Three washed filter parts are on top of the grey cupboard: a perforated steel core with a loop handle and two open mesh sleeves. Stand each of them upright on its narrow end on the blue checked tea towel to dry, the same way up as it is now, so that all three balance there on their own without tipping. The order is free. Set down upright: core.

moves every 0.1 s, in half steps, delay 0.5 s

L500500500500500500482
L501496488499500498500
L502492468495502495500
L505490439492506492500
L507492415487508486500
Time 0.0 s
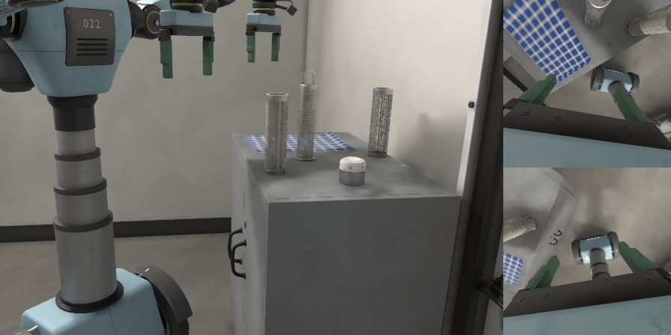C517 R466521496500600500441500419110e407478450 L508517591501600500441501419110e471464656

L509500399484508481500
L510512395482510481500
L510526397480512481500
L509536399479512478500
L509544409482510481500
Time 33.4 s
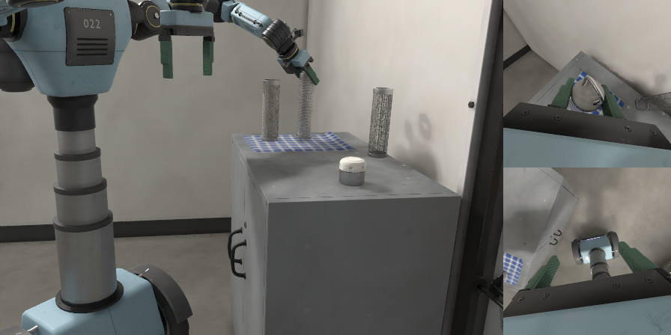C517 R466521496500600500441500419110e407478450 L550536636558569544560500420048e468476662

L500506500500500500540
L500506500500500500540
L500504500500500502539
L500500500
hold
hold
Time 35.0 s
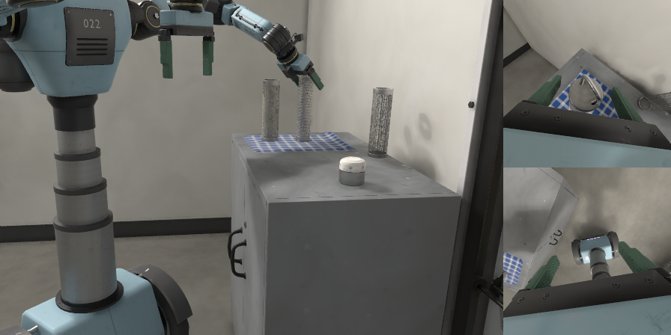C517 R466521496500600500441500419110e407478450 L550538636558569544560500420092e468477662

L459430432490518499500
L476440432486524498500
L496454435484528498500
L524474446484530496500
L548494457484532496500
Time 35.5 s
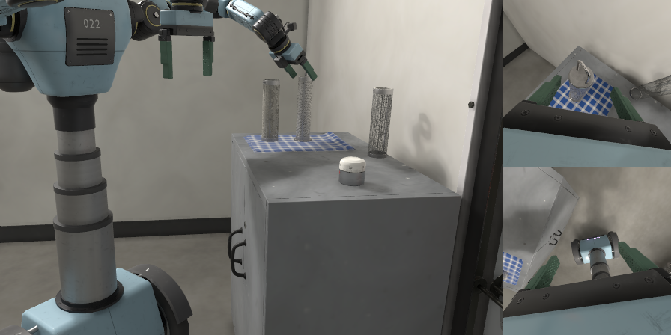C517 R466521496500600500441500419110e407478450 L540526625560570538555498416092e464469663

L571514464484530498500
L586526468488528499500
L587530473492522500500
L582530477496516501500
L578532478499512504500e554652448
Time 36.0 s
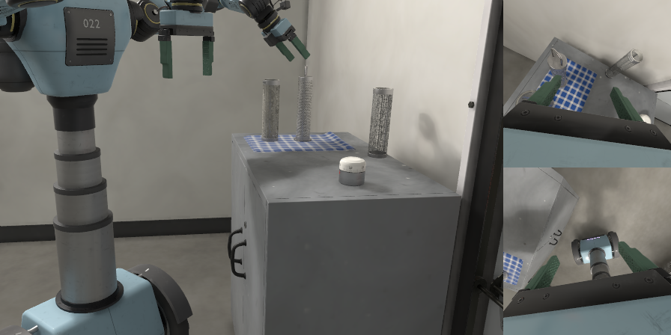C517 R466521496501600500441500419110e407478450 L538514610568572516535487407092e462467664

L579532473505508505500
L582530461509506506500
L581528448514502512500
L576522443519498513500
L562512443524496512500
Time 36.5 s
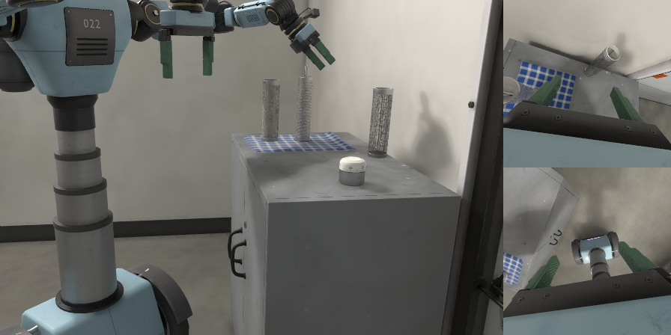C517 R466521496501600500441500419110e407478450 L561521602568573492512478403092e475498657

L541504453522494512500
L522500469515494508500
L512498485507496504500
L505500495504498501500
L500500498
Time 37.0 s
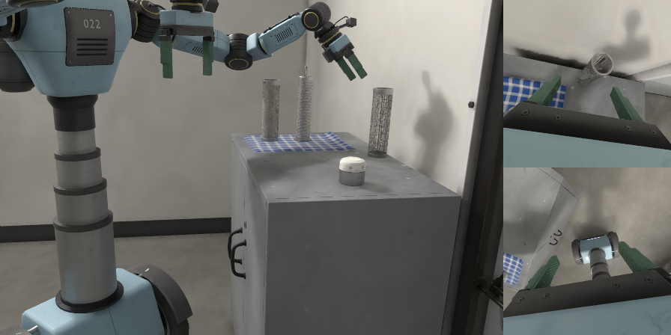C517 R466521496501600500441500419110e407478450 L583528590560580498511490401092e493511624

hold
hold
L515516506
L531534508
L542550506
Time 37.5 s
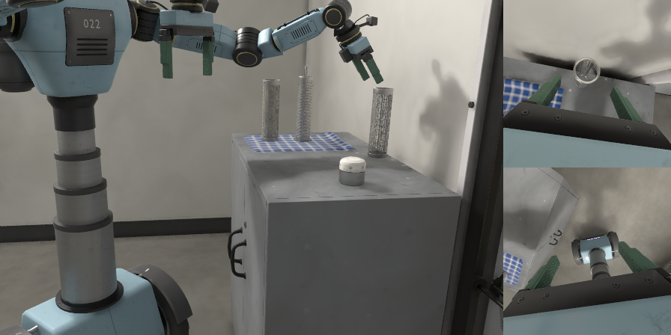C517 R466521496501600500441500419110e407478450 L588529584555583508515500401092e496508613

L546558507500500500485
L539552508
L530538505500500498500
L514520502
L504506501
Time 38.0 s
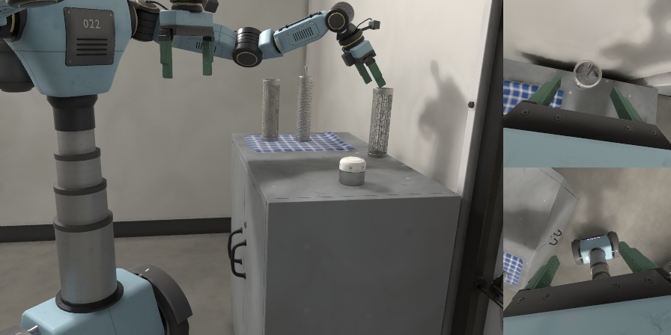C517 R466521496501600500441500419110e407478450 L592534585555583508515500401092e497508609

hold
L500500500500500500475
hold
hold
hold
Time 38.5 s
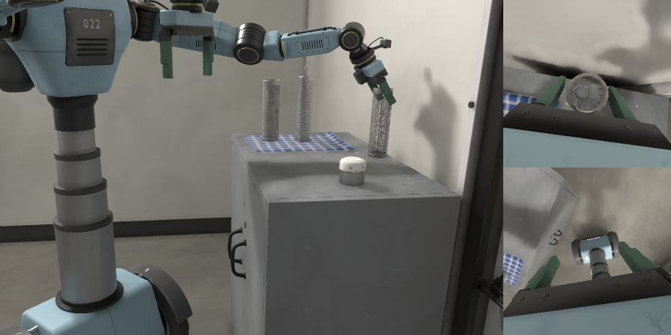C517 R466521496501600500441500419110e407478450 L600544586555583508515500401077e498505601

hold
L500500500500500500493
L500500500500500500504
hold
hold
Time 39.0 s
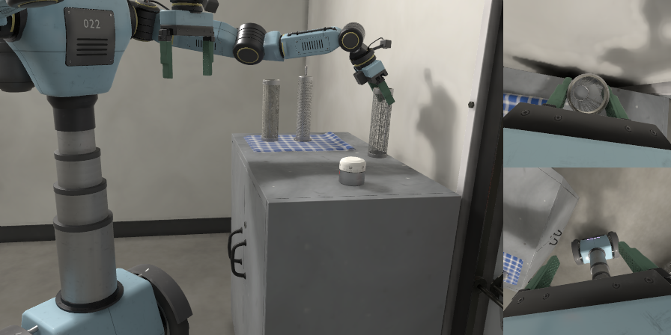C517 R466521496500600500441500419110e407478450 L600544586555583508515500401057e498505601

hold
hold
L500486500
L500472500
L500458500
L500454500
L500460500
L500472500
L500486500
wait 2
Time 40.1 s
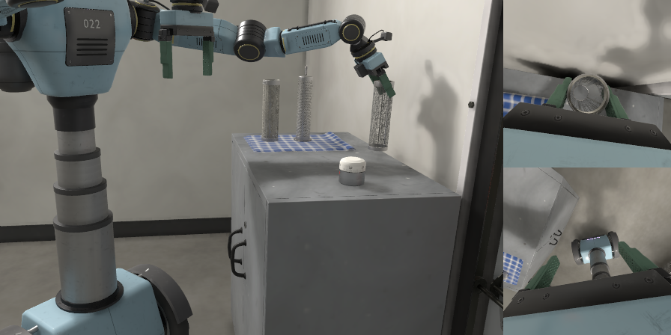C517 R466521496500600500441500419110e407478450 L600536586555583508515500401057e498502601

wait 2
L478500505500498500500
L454502511500496500500
L431502522500494500500e481550592
L416502524500492502500e471540600
L404504529500492502500
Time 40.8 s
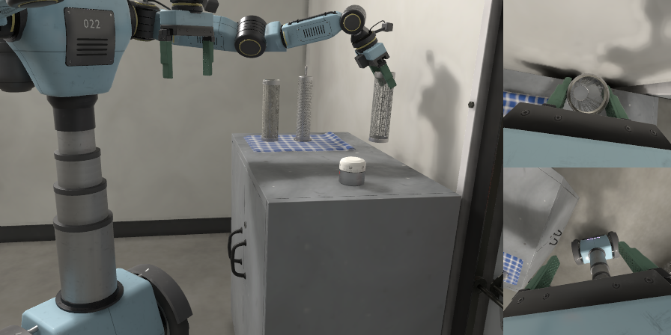C517 R466521496500600500441500419110e407478450 L600533587555583508515500401057e499500601

L397504534500490502500
L395502539500490502500
L395502541500488502500
L396502546500488502500
L399504549500488502500e449448594
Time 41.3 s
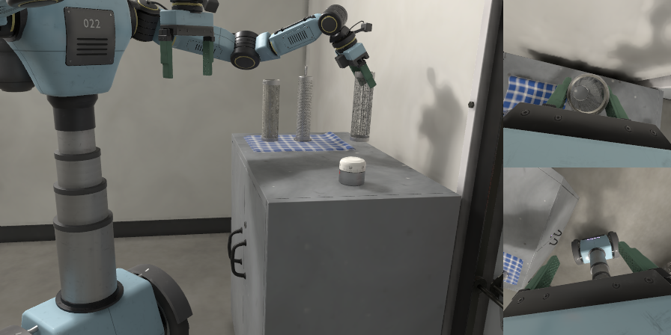C517 R466521496500600500441500419110e407478450 L581533591555583512520500402057e492512624

L410508545500490502500
L427516537500494502500
L451530523500496502500
L472544512
L488544505
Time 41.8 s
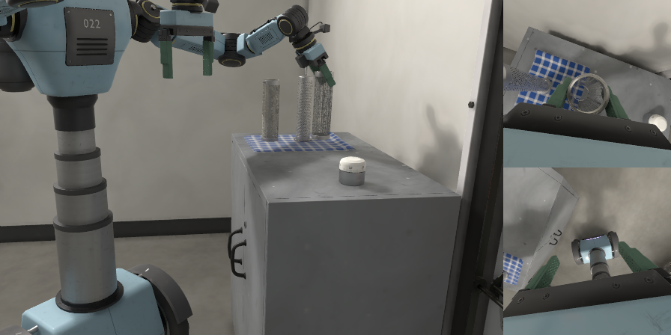C517 R466521496500600500441500419110e407478450 L552533602554583517530500405057e479508650

L497530503
L500516502
hold
hold
hold
